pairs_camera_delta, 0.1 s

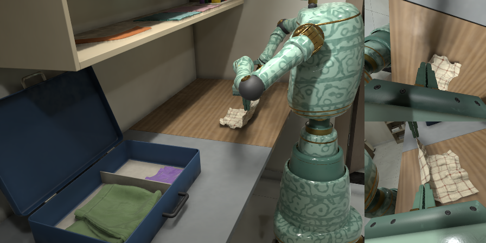R 404 -159 1879, -26 85 -45, -91 -6 42, 2. L 304 -65 1662, 17 85 49, -91 -6 41, 2. Base. Camera 748, -9 -92 -39

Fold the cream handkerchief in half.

R: position x=-22 y=-2 z=+9 rotation rx=-1.3 ry=+1.2 rz=-2.5 grip=+3 | L: position x=-20 y=-3 z=+9 rotation rx=-1.5 ry=+1.4 rz=-2.9 grip=-2 | base forward=+0 left=+0 turn_left=+0.0
